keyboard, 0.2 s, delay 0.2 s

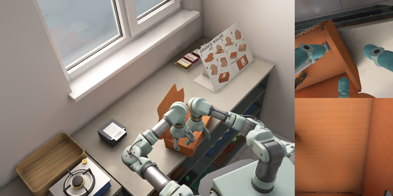R 94 1273 949, -10 99 -9, 47 -3 -88, 142, tips 0 -82 147, 71 40 147, -83 44 141. L 19 1181 857, 1 100 1, -44 1 -90, 62, tips 0 39 147, 33 -19 146, -34 -19 147. Base. Camera 1291, -9 70 71, 99 13 0

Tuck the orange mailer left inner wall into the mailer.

R> middle 4 -1 2 L> w1 q8 l1 x2 thumb 0 -2 0 index -3 2 -1 middle 2 1 0
